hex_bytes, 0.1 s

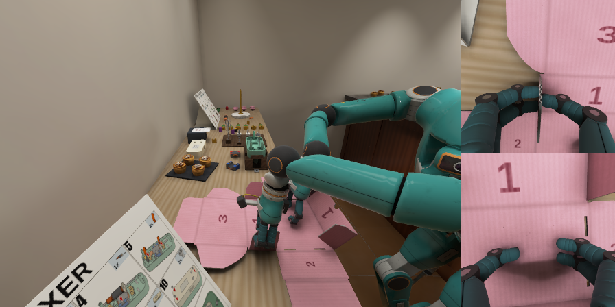R 179 473 564, -26 96 7, 2 -6 100, 50, tips 0 -34 130, 12 33 132, -12 33 132. L 64 432 411, -19 98 1, 2 0 100, 0, tips 0 11 129, 12 -5 130, -12 -5 130. Base. Camera 479, -1 40 92, 100 3 0

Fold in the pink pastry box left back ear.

80080080080080080091A8008008008008008008008008007D48017C17F98DB7FEFFF800800800800800800800800800800800800
